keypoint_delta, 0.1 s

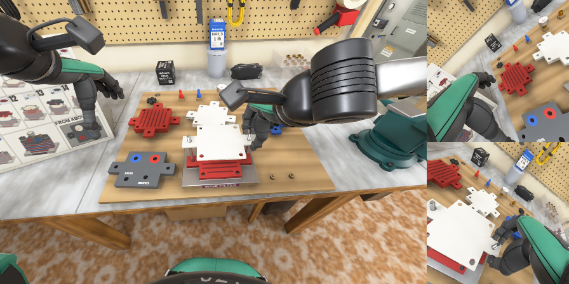R 86 274 255, -8 100 2, -9 -3 100, 27, tips 15 24 124, 23 67 125, 6 66 125, -10 43 56, -22 41 51. L -229 223 284, -1 100 0, 6 0 -100, 96, tips 15 20 118, 21 -113 119, 3 -115 121, -12 -115 117, -28 -111 97. Base. Head 3 44. Camera 392, 0 75 66, 100 0 0

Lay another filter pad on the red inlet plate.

R500523499498501515501501485t501514497i500495499m500493498r500500500l500500500 L500500500t500501500i499500500m500500500r500500500l500499500 B500500500 E500499
